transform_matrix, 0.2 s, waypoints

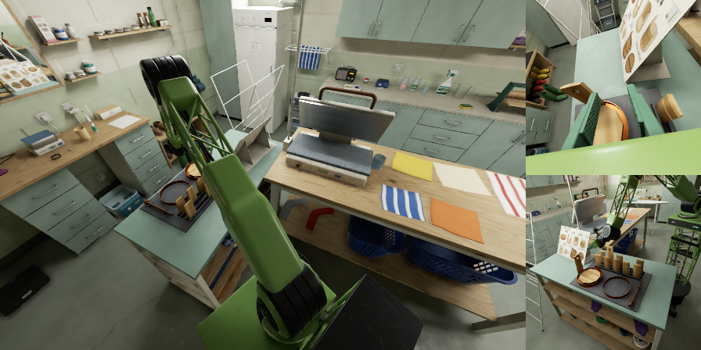R 989 -246 229, 32 -74 -59, -92 -40 0, 45. Base. Camera 2 141 952, 54 -47 -70, -66 -75 0
matrix: 0.234 -0.917 0.323 0.989 -0.546 -0.399 -0.736 -0.246 0.804 -0.004 -0.594 0.229; gripper: 0.045
base: 0.000 0.000 0.000

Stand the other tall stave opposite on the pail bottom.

matrix: 0.233 -0.921 0.313 0.924 -0.545 -0.390 -0.742 -0.232 0.806 0.003 -0.592 0.227; gripper: 0.036
